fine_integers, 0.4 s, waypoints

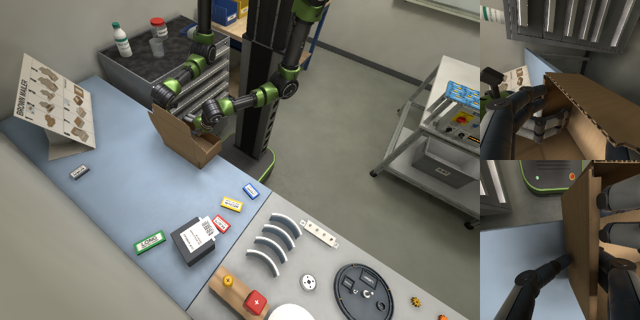R 477 -142 878, 1 22 -97, 1 97 22, 8, tips 0 7 141, 12 32 147, -12 32 146. L 417 -91 909, 12 -86 -50, -6 50 -87, 42, tips 0 32 145, 12 -27 146, -12 -27 146. Base. Camera 895 521 1711, -49 -29 -82, -59 80 7
47687,-14232,87805,234,31181,3524,787,0,747,14118,1152,3242,14722,-1151,3245,14626,41731,-9099,90892,-1672,26555,-15316,4236,0,3201,14540,1152,-2740,14602,-1151,-2750,14647,0,0,0

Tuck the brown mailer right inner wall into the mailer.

47863,-14417,87745,239,31183,3533,794,0,547,14218,1151,2942,14622,-1151,3161,14567,42417,-6044,96842,-1771,26696,-15092,5414,0,3802,14530,1151,-3492,14650,-1152,-3580,14604,7,-9,-4
